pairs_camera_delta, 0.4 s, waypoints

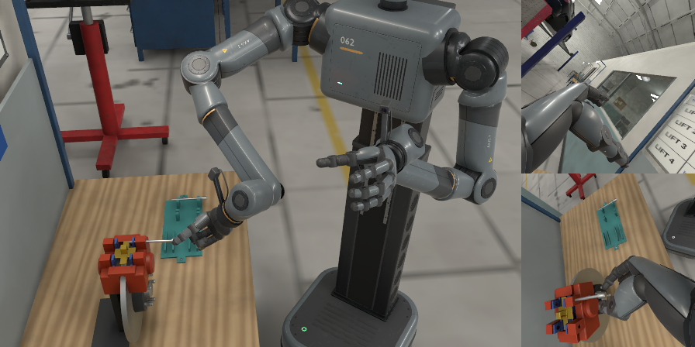R -187 156 1232, -86 51 -2, 9 18 98, 9, tips 16 28 123, 25 65 125, 6 44 74, -13 40 66. L 132 0 888, -94 18 -30, -34 -33 88, 96, tips 17 13 122, 29 -106 123, 6 -107 125, -18 -107 121. Camera 1121, 0 -80 -60

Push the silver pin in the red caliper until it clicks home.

R: position x=+11 y=+0 z=-18 grip=-1 thumb thumb_x=+0 thumb_y=+0 thumb_z=+0 index index_x=-1 index_y=-1 index_z=+0 middle middle_x=+0 middle_y=+0 middle_z=+1 ring ring_x=+0 ring_y=+0 ring_z=+0 | L: position x=+1 y=+0 z=+0
